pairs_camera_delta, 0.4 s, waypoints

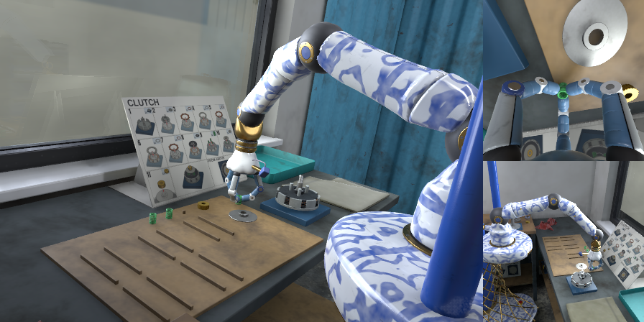R -9 112 1127, -13 95 27, -98 -10 -15, 12, tips 0 -16 132, 11 6 132, -12 6 132. Base. Camera 426, 13 -96 -27

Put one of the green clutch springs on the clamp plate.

position x=+1 y=-10 z=-3 grip=-12 thumb thumb_x=+0 thumb_y=+3 thumb_z=-2 index index_x=-4 index_y=-2 index_z=-2 middle middle_x=+5 middle_y=-3 middle_z=-2
